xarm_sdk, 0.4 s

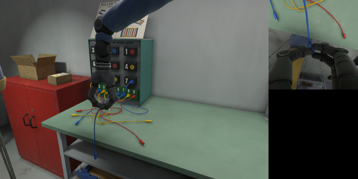R 488 -205 161, -15 -2 -99, 19 -98 -1, 0, tips 0 -9 158, 15 4 159, -15 6 160. Base. Camera -42 -608 464, 86 40 -31, 42 -91 1
arm.set_servo_cartesian([487.8, -204.5, 160.9, -179.3, 8.6, 11.2])
arm.set_gripper_position(0)
arm.move_thumb(0.0, -9.2, 158.2)
arm.move_index(15.2, 4.2, 158.9)
arm.move_middle(-15.2, 5.7, 160.0)
base.move(0.0, 0.0, 0.0)

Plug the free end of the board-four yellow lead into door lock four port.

arm.set_servo_cartesian([504.3, -194.3, 220.4, -179.3, 12.2, 8.8])
arm.move_thumb(0.0, -4.1, 155.0)
arm.move_index(15.2, 1.7, 157.5)
arm.move_middle(-15.2, 0.5, 157.6)
